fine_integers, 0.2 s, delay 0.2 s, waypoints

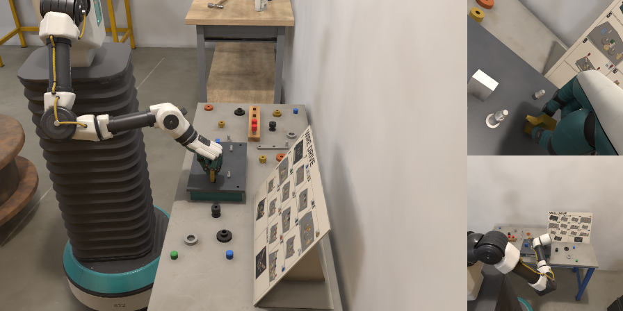R 416 -405 888, 4 -5 -100, 99 -12 5, 0, tips 16 37 124, 17 58 125, 6 45 63, -10 43 56, -22 41 51. Base. Camera 394 -1489 1696, 7 82 -57, 100 -8 0
41602,-40461,88768,22975,20423,-27,0,1567,3714,12359,1655,5761,12512,641,4489,6276,-1047,4282,5583,-2169,4141,5083,0,0,0

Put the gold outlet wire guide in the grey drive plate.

41619,-40262,88768,22999,20405,-32,96,1892,6237,11275,2083,3166,11218,636,4491,6269,-997,4250,5596,-2085,4056,5158,-2,-46,2
